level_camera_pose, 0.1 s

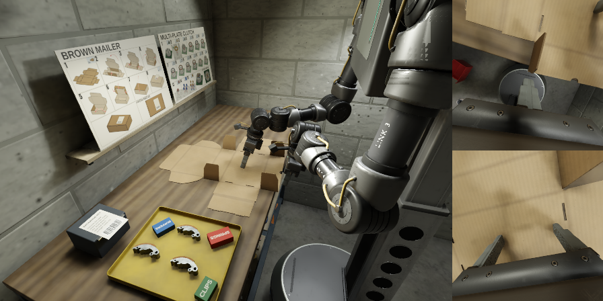R 76 587 889, -25 97 8, 30 0 96, 100. L 203 549 672, -19 98 6, 30 0 95, 0. Base. Camera 604, -1 52 85, 100 3 0
R519647472475597508530500596100 L551637418481598506530500595000 B500500500

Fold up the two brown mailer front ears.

R519649472476597507530500596100 L550637418
